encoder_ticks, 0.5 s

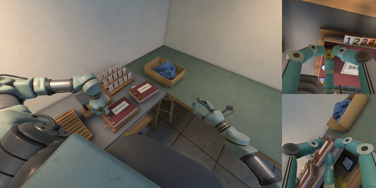R joints 31 38 -52 93 -28 12 -117, 587 -79 141, 64 77 -2, 6 -8 -99, 26, tips 0 -21 146, 18 10 146, -18 11 146. L joints 20 81 -42 127 -137 93 39, 308 411 72, 0 0 -100, 92 40 0, 17, tips 0 16 146, 14 -8 146, -15 -8 146. Torso joints 374. Base. Head 28 48. Camera 94 38 646, 59 31 -75, 46 -89 0
2400,2485,1452,3104,1729,2180,716,26,0,-21,146,18,10,146,-18,11,146,2280,2975,1574,3488,486,3106,2489,17,0,16,146,14,-8,146,-15,-8,146,374,0,0,2048,2363,2598

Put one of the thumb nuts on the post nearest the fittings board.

2400,2485,1452,3105,1729,2180,717,26,0,-22,146,18,10,146,-18,11,146,2353,2982,1490,3485,500,3090,1678,2,0,8,143,5,-2,142,-5,-3,141,374,0,0,2048,2362,2598
